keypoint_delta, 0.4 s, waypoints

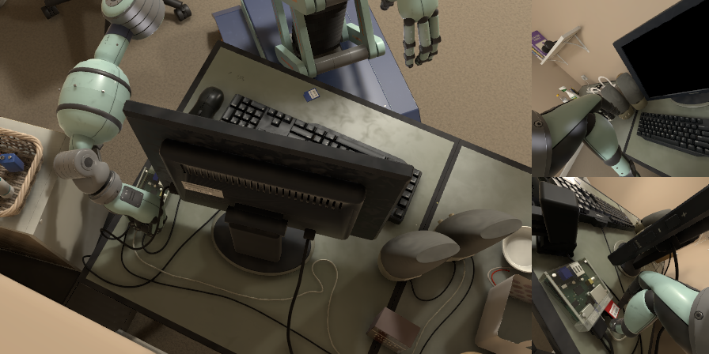R -257 1210 350, -7 95 -30, 99 3 -15, 10, tips 16 29 124, 15 65 126, 7 44 69, -10 41 61. L 210 911 604, 0 100 0, -33 0 94, 96, tips 15 12 123, 21 -106 124, 4 -106 125, -13 -107 122. Camera 1240, -2 94 35, 100 2 0

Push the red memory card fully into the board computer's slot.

R498499501509501499489500502t500504499i500496499m500500500r500500500
